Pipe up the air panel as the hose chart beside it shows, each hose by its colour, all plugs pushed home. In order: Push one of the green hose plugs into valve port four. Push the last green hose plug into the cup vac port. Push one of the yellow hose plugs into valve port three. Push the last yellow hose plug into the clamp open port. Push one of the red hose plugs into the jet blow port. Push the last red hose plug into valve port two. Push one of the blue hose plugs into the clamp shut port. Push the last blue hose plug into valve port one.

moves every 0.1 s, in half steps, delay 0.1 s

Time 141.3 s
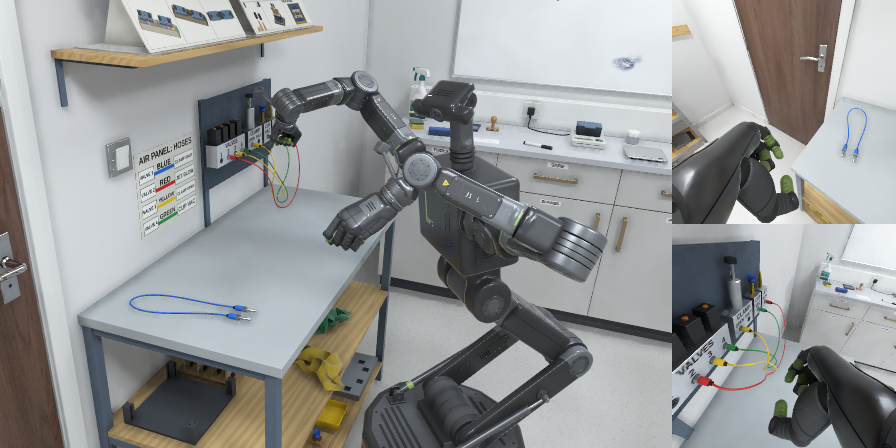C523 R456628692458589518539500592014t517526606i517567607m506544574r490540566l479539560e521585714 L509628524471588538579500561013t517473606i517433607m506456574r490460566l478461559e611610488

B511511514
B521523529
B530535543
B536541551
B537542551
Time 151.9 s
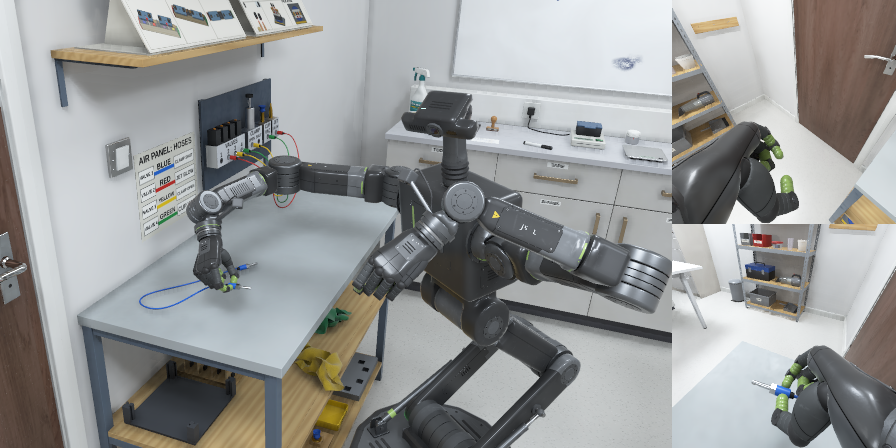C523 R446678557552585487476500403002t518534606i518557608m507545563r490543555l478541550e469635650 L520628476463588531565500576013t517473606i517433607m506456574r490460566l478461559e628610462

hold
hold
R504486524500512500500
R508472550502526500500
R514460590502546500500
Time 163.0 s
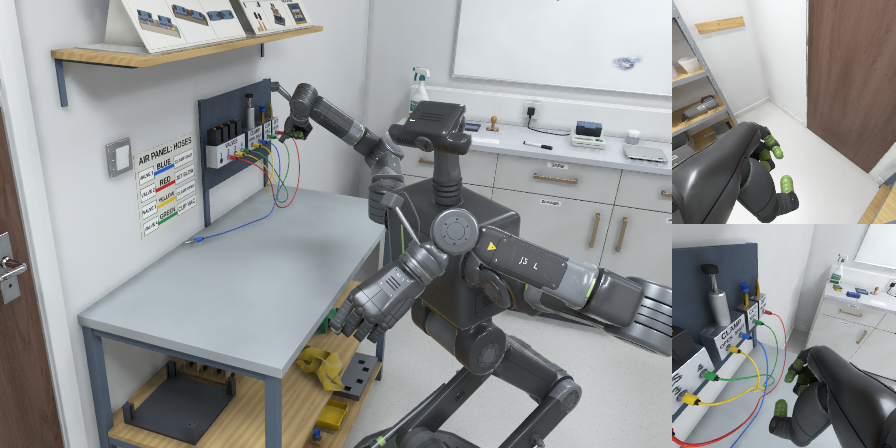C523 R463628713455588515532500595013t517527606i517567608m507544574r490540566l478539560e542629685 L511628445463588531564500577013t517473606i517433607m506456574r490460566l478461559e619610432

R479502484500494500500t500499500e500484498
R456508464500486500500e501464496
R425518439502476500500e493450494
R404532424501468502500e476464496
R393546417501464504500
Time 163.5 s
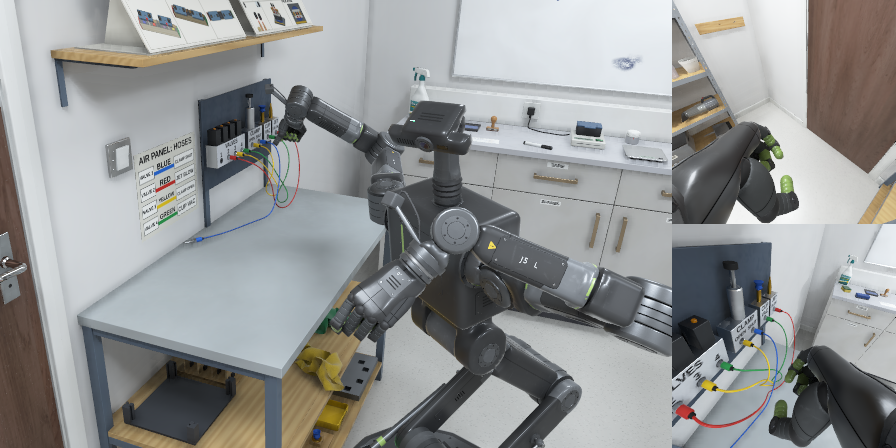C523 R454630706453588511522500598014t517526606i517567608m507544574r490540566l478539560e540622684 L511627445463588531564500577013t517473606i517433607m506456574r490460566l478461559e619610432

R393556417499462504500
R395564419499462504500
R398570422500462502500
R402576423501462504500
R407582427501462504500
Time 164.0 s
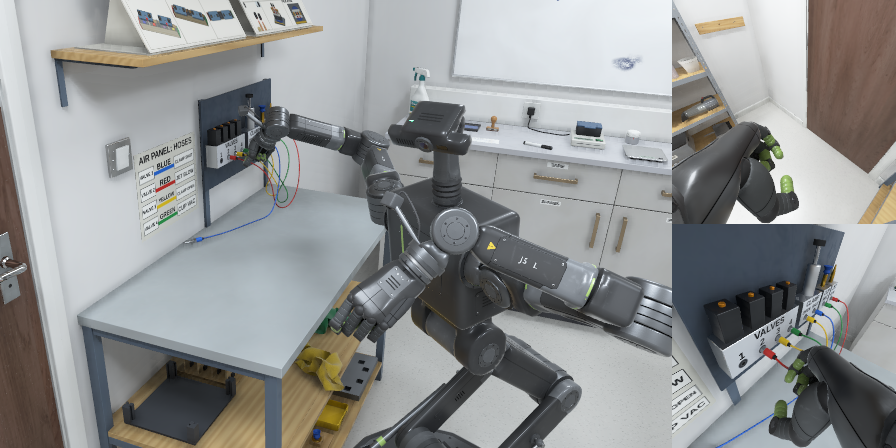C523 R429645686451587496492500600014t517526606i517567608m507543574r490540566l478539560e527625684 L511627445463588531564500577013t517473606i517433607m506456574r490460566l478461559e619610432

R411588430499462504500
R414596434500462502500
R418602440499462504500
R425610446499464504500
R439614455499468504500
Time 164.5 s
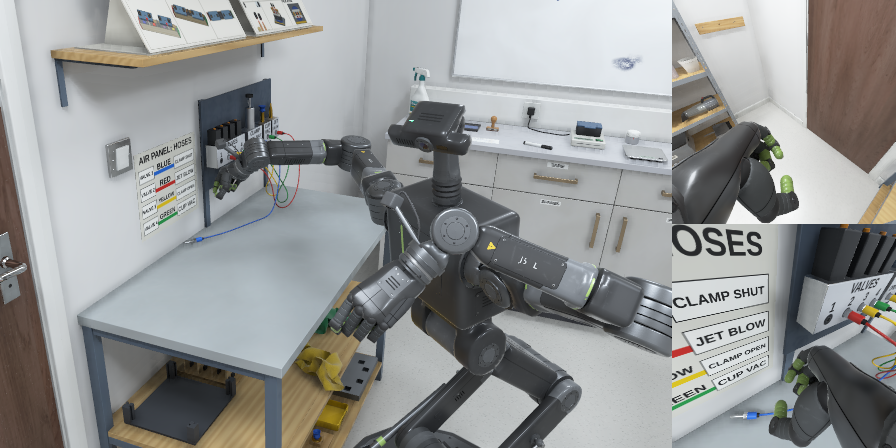C523 R409668669452586480462500592014t517526606i517567608m507543574r490540566l478539560e515628682 L511627445463588531564500577013t517473606i517433607m506456574r490460566l478461559e619610432

R455612466500472502500 L500500498
R472592478500482502500
R486562490501490502500
R497532497
R500510500
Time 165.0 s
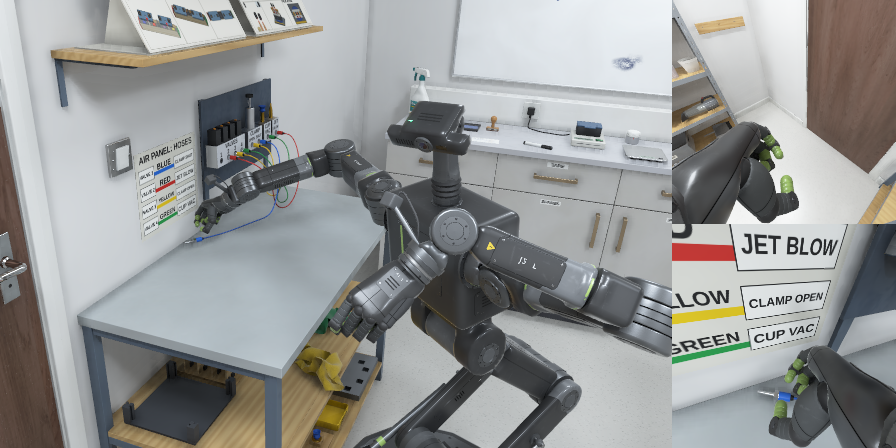C523 R401689663455585472447500585014t517526606i517567608m507543574r490540566l478539560e509630679 L511628445463588531564500577013t517473606i517433607m506456574r490460566l478461559e619610432

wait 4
R500498500
hold
hold
hold
R498510508
R495524513498498500500
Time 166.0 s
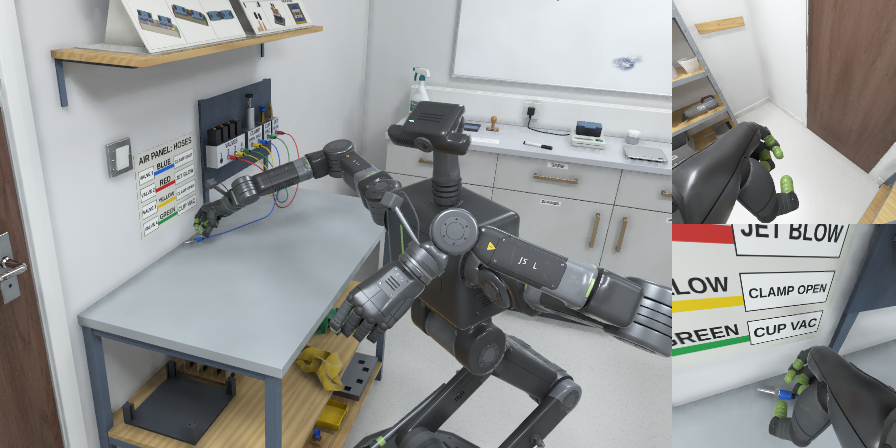C523 R401690663455585472447500585014t517526606i517567608m507543574r490540566l478539560e509630679 L511628445463588531564500577013t517473606i517433607m506456574r490460566l478461559e619610432

R495534513
R496534507
R499528504
R502522500
R502512500
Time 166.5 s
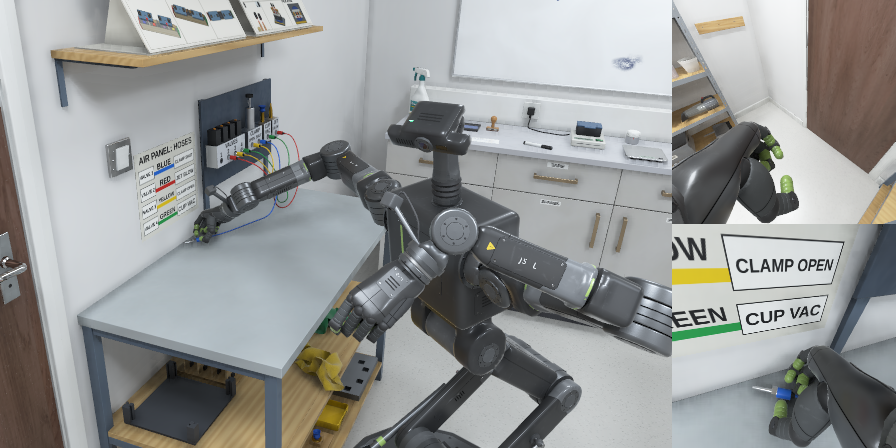C523 R400698665456585471446501584014t517526606i517567608m507543574r490540566l478539560e506631679 L511628445463588531564500577013t517473606i517433607m506456574r490460566l478461559e619610432

hold
hold
Rt501503500i501497500
Rt501505500i501495500
Ri501495500
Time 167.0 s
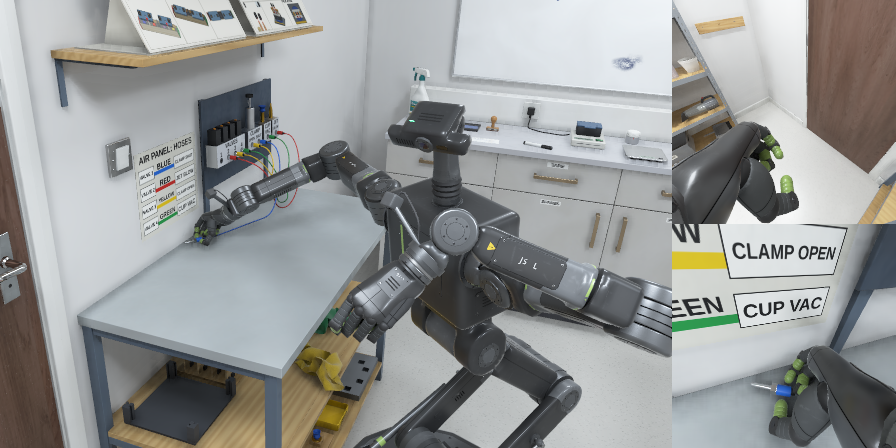C523 R400699665456585471446501584011t517528607i518565608m507543574r490540566l479539560e506631678 L511628445463588531564500577013t517473606i517433607m506456574r490460566l478461559e619610432

R500498498i500495500
Rt500502500i500495500
Ri500495500
Rt500502500i501495500
Rt500502500i500500499
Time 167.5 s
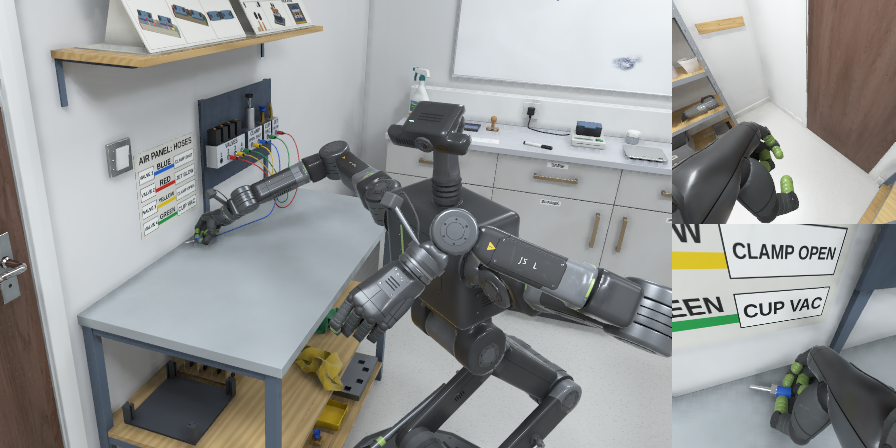C523 R400699665456585471446501584004t518532607i518558609m507543574r490540566l479539560e506631678 L511628445463588531564500577013t517473606i517433607m506456574r490460566l478461559e619610432

Rt500503498i501496498l500500499
Rt500507497i501492496m500500497r500500497l501500497
Rt501509495i502489495
Rm500500497r500500497
Rt501510495m500500497r500500497l501500497
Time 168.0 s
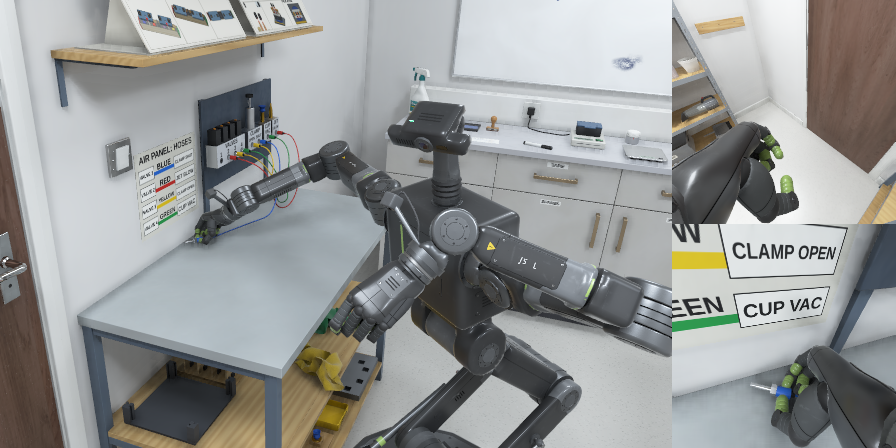C523 R400699665456585471446501584002t518533606i519556607m507544571r490540563l479539557e506631678 L511628445463588531564500577013t517473606i517433607m506456574r490460566l478461559e619610432

Ri502491495m500500497
Rm500500497r500500497
Ri501490495m500500497r500500497l500500498
hold
R500490500m500500497r500501497l500501498
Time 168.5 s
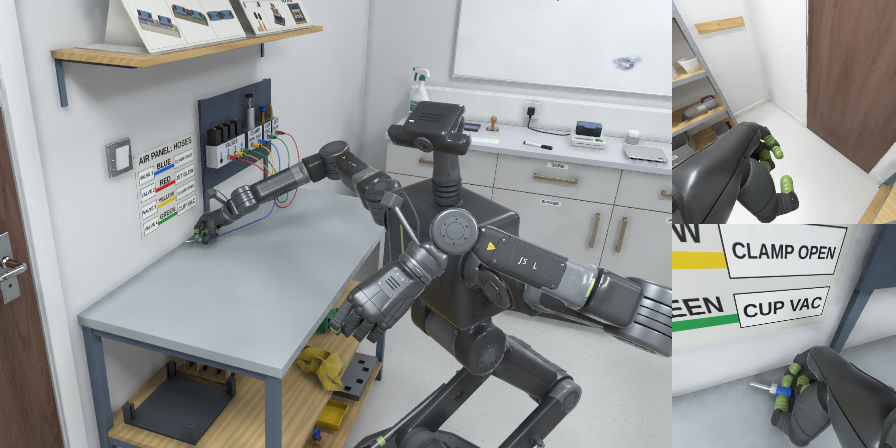C523 R400699665456585471446501584001t518533607i518556608m507544567r491540559l479539553e506631678 L511628445463588531564500577013t517473606i517433607m506456574r490460566l478461559e619610432

R500454500
R500412500
R500388498t501510495m500501498r499501499l500501499e525492508
R501394496e519498507
R500430498
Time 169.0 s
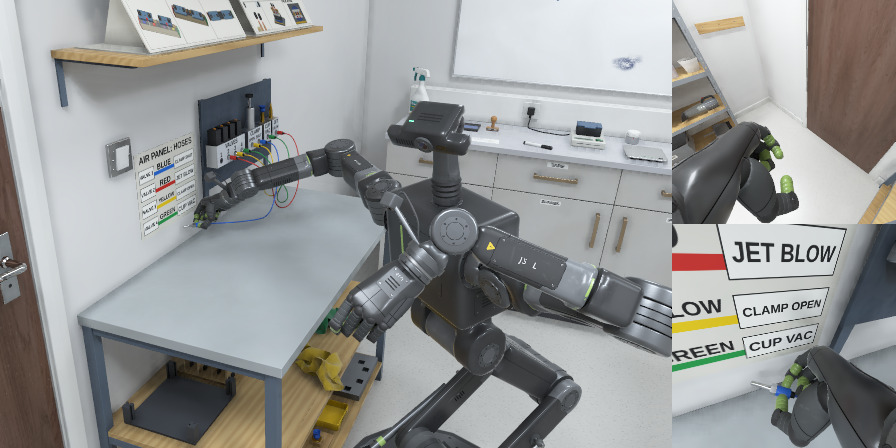C523 R400682666456585471446501584002t518533607i518556608m507544563r490541557l479541551e510630680 L511628445463588531564500577013t517473606i517433607m506456574r490460566l478461559e618611432

Rr500502499l500501499
hold
hold
R500498498
hold
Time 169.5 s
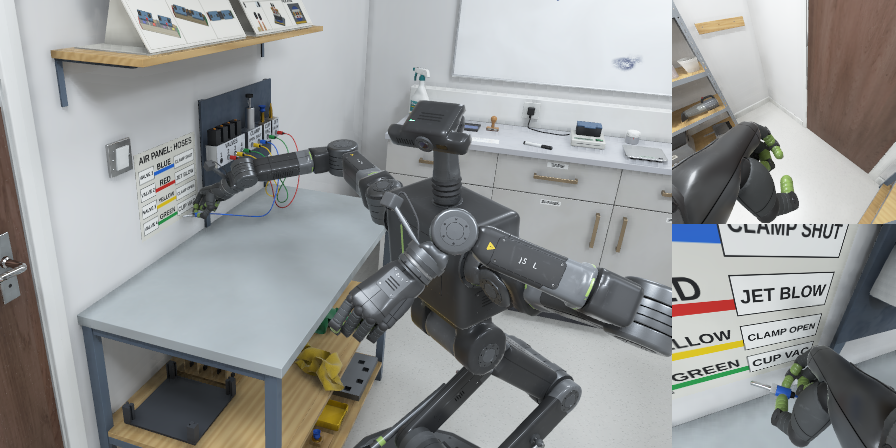C523 R400678666456585471446501584002t518533607i519556608m507545563r490543556l478542551e511630680 L511628445463588531564500577013t517473606i517433607m506456574r490460566l478461559e619610432

hold
hold
hold
hold
hold
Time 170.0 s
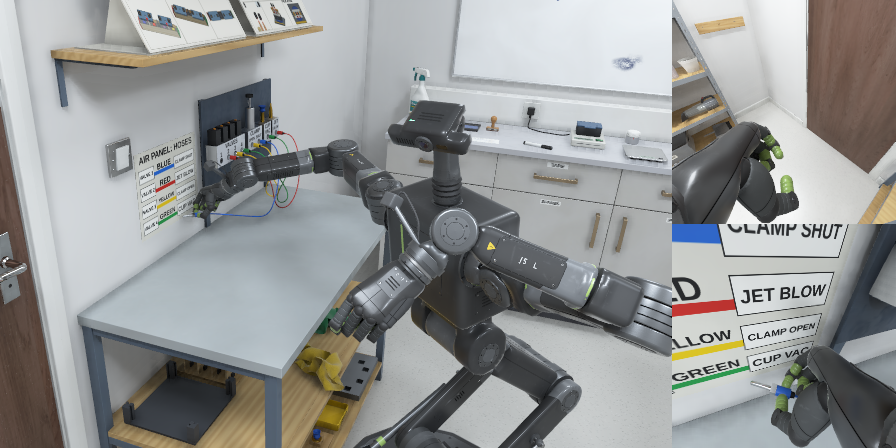C523 R400678665456585471446501584002t518533607i519556608m507545563r490543556l478542551e511630680 L511628445463588531564500577013t517473606i517433607m506456574r490460566l478461559e619610432

hold
R523488489502510500500
R551480480504520499500
R586464470508536500500
R610454466511546499500
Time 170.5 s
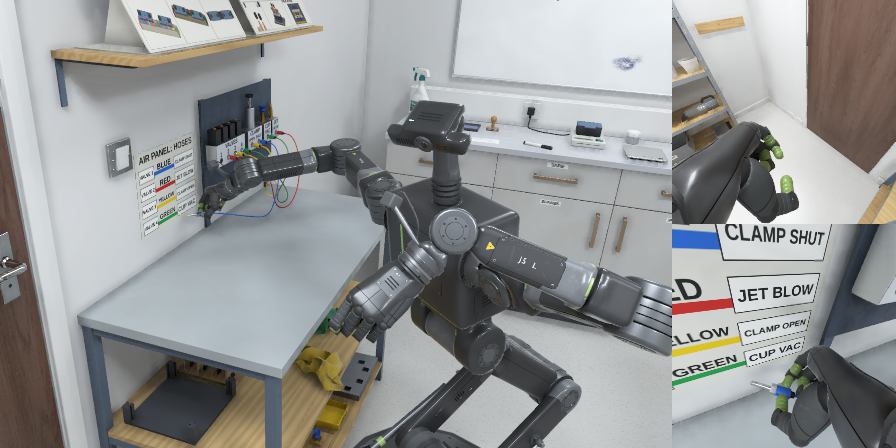C523 R408675663453585478456499590002t518533607i519556608m507545563r490543556l478542551e515628681 L511628445463588531564500577013t517473606i517433607m506456574r490460566l478461559e619610432

R623442472511552499500
R622436482511554497500
R615428503512556495500e514500503
R605422525512556495500e510502502
R583418556510558492500e504490499
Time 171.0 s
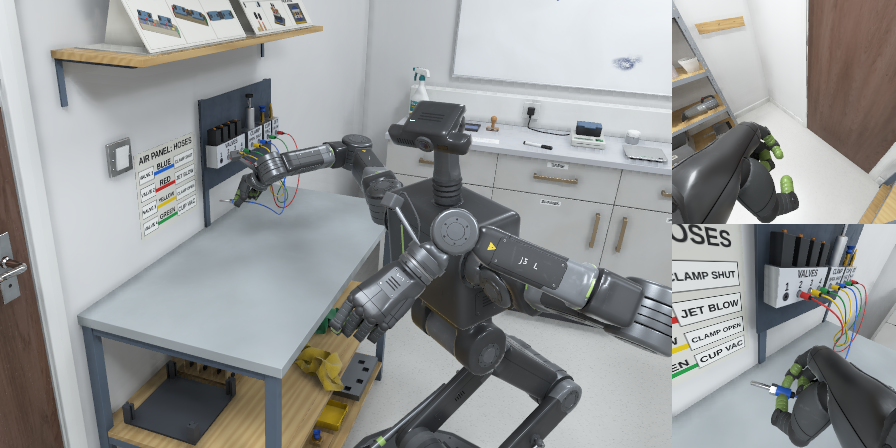C523 R435660663451587508498490599002t518533607i519556608m507545563r490543556l478542551e520627683 L511628445463588531564500577013t517473606i517433607m506456574r490460566l478461559e619610432

R554416580508558492500e499466496
R510426598509556490500e477444486
R474438603506550491500e462438480
R446462589506536493500e446452476
R437476570503522497500e448470476
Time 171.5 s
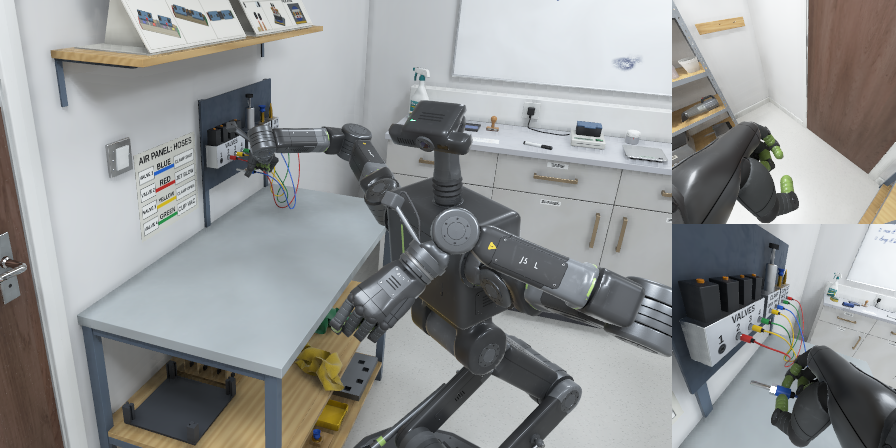C523 R437644685464588531537483591002t518533607i519556608m507545563r490543556l478542551e515616679 L511627445463588531564500577013t517473606i517433607m506456574r490460566l478461559e619610432

R445490544e459488483
R461496525e472496489
R479498509e487498495
R493500502
hold
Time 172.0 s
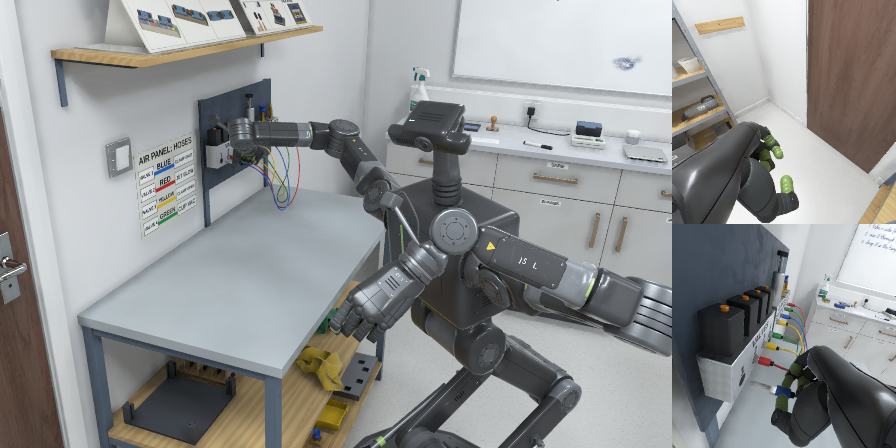C523 R429643692466588533541483590002t518533607i519556608m507545563r490543556l478542551e509614677 L511628445463588531564500577013t517473606i517433607m506456574r490460566l478461559e619610432

hold
hold
hold
hold
hold
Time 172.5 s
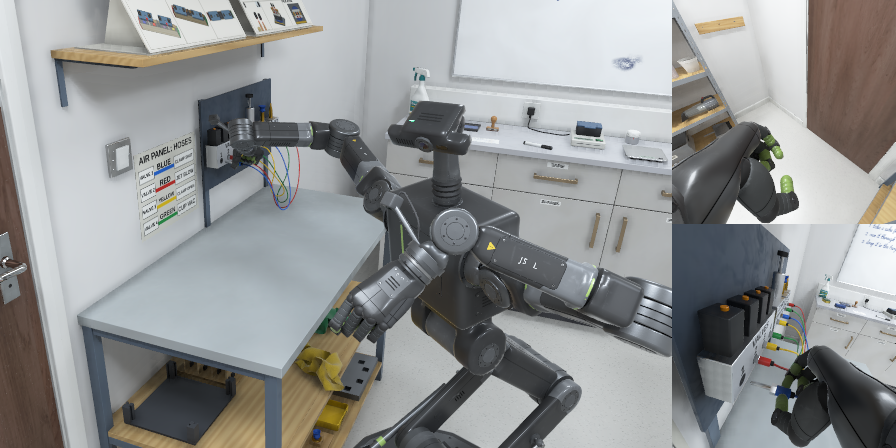C523 R429643692466588533541482590002t518533607i519556608m507545563r490543556l478542551e509614677 L511628445463588531564500577013t517473606i517433607m506456574r490460566l478461559e619610432

hold
hold
hold
hold
R498496500
R493496502502498500500e497492497
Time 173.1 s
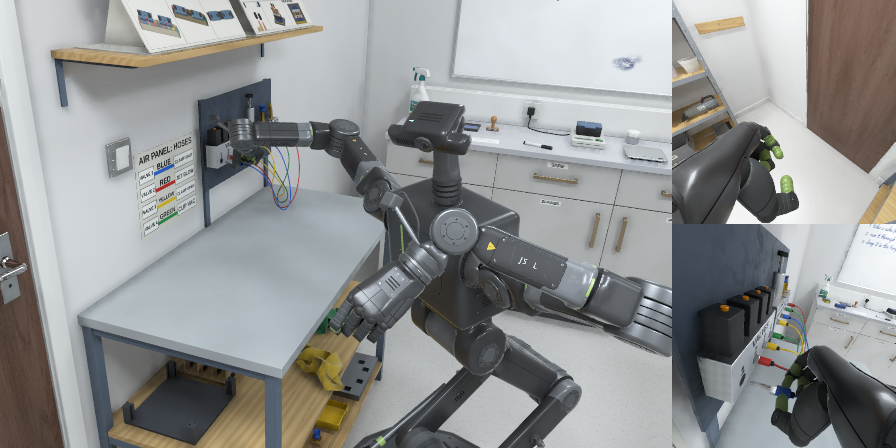C523 R429643692466588533541482590002t518533607i519556608m507545563r490543556l478542551e509614677 L511628445463588531564500577013t517473606i517433607m506456574r490460566l478461559e619610432

R486498505e493490494
R482498508e487490493
R480498507e484494492
R480496505e485494492
hold
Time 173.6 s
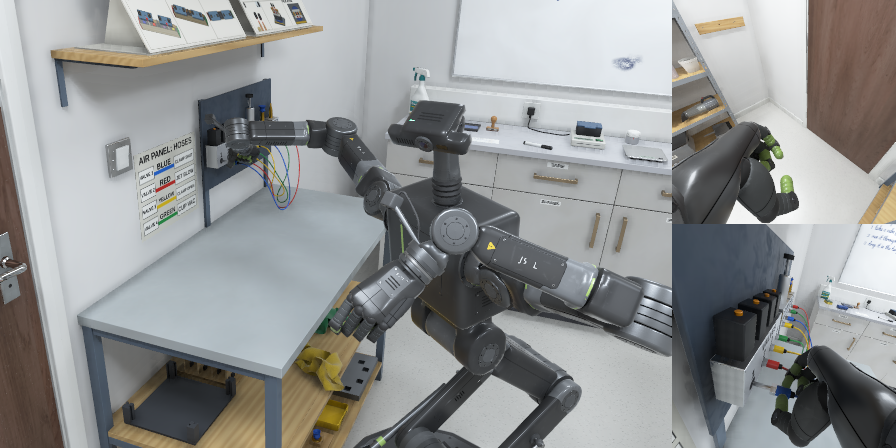C523 R425643693466588533540482590002t518533607i519556608m507545563r490543556l478542551e506612675 L511628445463588531564500577013t517473606i517433607m506456574r490460566l478461559e619610432

hold
hold
hold
hold
R498498500501498504500t501515492i503486492l500500501
R496498501504498509500t501517490i503484490
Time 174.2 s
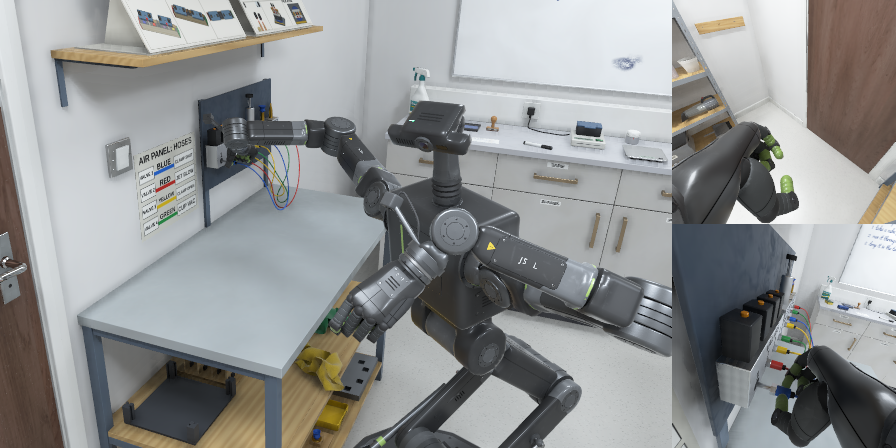C523 R424643693465588533540482590002t518533607i519556608m507545563r490543556l478542551e506612675 L511628445463588531564500577013t517473606i517433607m506456574r490460566l478461559e619610432

R491498502t502518490
R484498504i504483489
R475498508t502518490e481506493
R468500510e478502490
R468498510e478496488
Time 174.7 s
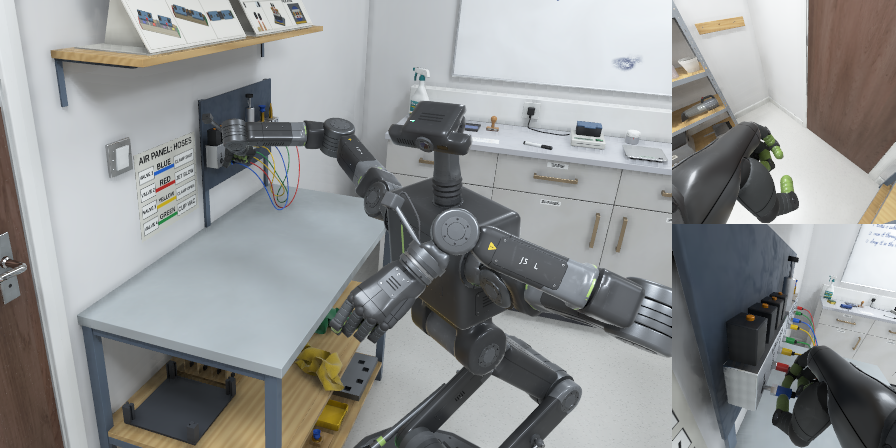C523 R421643695462586534540482590001t516534606i518556608m507545563r490543556l478542551e504613674 L511628445463588531564500577013t517473606i517433607m506456574r490460566l478461559e618610432

R470500511e480498491
R477500509e487498493
R484500506
hold
hold
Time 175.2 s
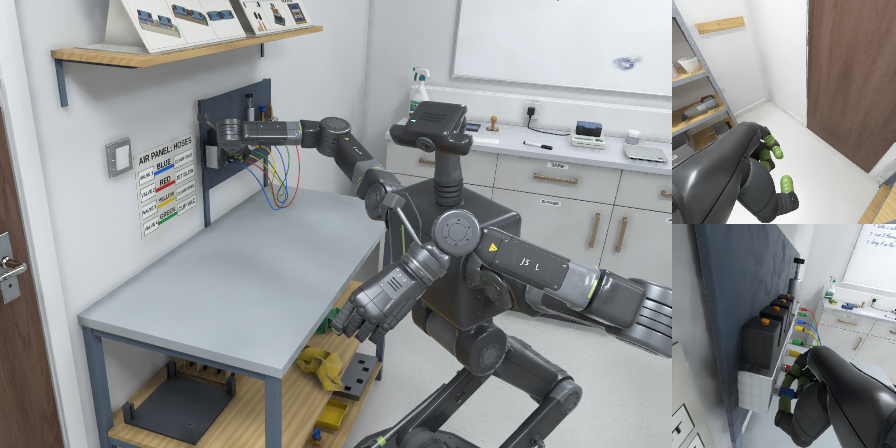C523 R418643695462586534540482590001t514534606i518557608m507545563r490543556l478542551e502612673 L512628445463587531564500577013t517473606i517433607m506456574r490460566l478461559e619610432

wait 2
R493500502t507517491l500500499
R496500501t506513494i503486492
R500500500t502505498i501495498l501500500
R500500500t499500500i500501500l500500501
R500500500t499499500
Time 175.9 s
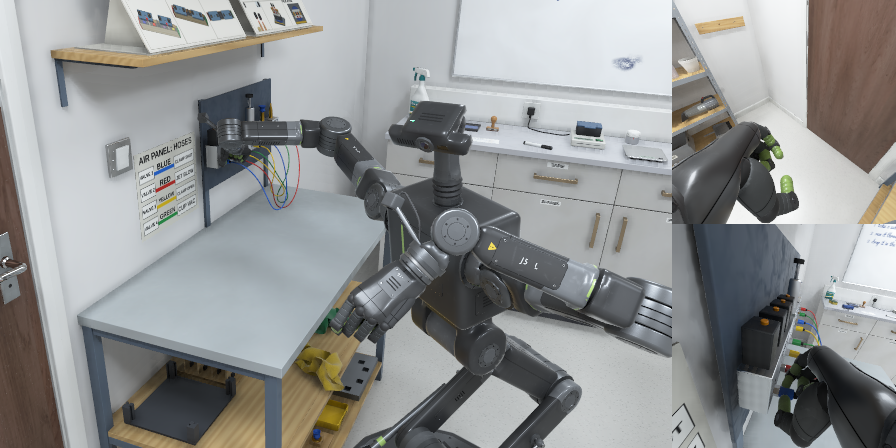C523 R418643695461586534540482590002t514534606i518557609m507545563r490543556l478542551e503612673 L511628445463588531564500577013t517473606i517433607m506456574r490460566l478461559e619610432

R500502500t500498500i500502500
Rt500497500i500502499
R505498497t500493501i499507499m500500502r500499501l501500501
R515486491t502491501i499510499m500499506r500499502l500500503
R529470483t503495501i499507500r500498506l501498505
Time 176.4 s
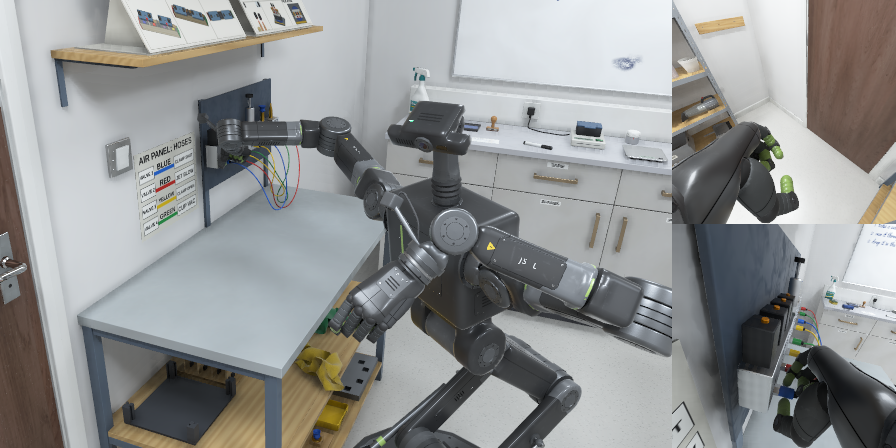C523 R419643695462586534540482590013t514527607i518565608m507544565r490542557l478542553e503611673 L511628445463588531564500577013t517473606i517433607m506456574r490460566l478461559e618610432

R549456471t503500499i500503500m500500506r500499504l500499503e541450500
R567448464t501499499i499503500m500500506r500497504l501498504e560420491
R593450458498500501500t500493500i499508500r500498503e586402485
R615458453493500502500t499489503i498513504r500499503l501499503e609402478
R628466452488500505500t497485511i498516512r500500502e626428485
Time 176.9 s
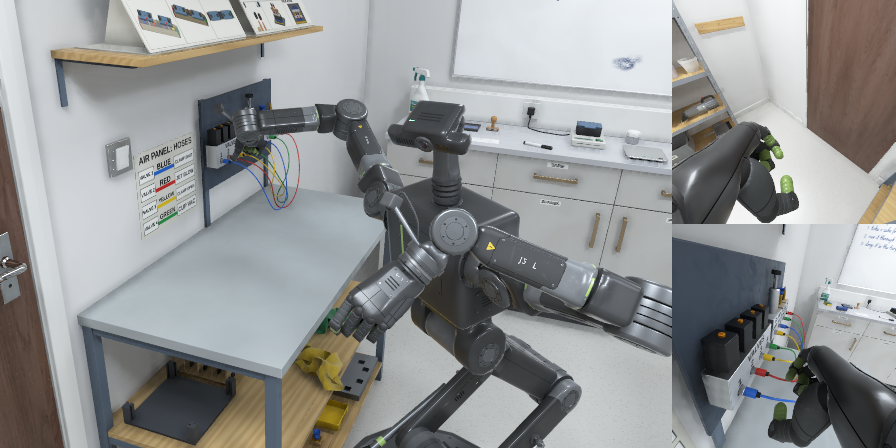C523 R436633687460585533540484590025t516519607i516575609m507544574r490539563l478539558e520594672 L511628445463588531564500577013t517473606i517433607m506456574r490460566l478461559e619610432

R634474452484500504500t499485515i499517516r500500502e630462494
R634482452482500506500t500482514i500514512r500501502e629500506
R632486453482500506500t500481507i501512505e624520509
R614490459486500505500t502485502i500509501e606526505
R589492465489500503500t500492499i500509499
